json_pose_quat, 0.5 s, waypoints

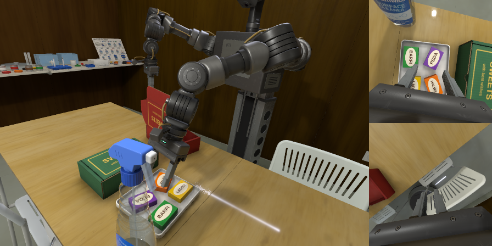R 482 -271 182, 0 0 -100, -12 -99 0, 18. L 735 314 91, 38 4 -93, 23 -97 5, 62. Base. Camera 931 698 457, -53 -74 -42, -83 56 7
{"right": {"position": [0.482, -0.271, 0.182], "rotation": [0.001, 0.998, -0.058, 0.001], "gripper": 0.018}, "left": {"position": [0.735, 0.314, 0.091], "rotation": [0.002, 0.974, 0.118, 0.192], "gripper": 0.062}, "base": [0.000, 0.000, 0.000]}

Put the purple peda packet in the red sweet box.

{"right": {"position": [0.483, -0.271, 0.182], "rotation": [0.001, 0.998, -0.058, 0.000]}, "left": {"position": [0.776, 0.308, 0.053], "rotation": [0.003, 0.974, -0.009, 0.225]}}
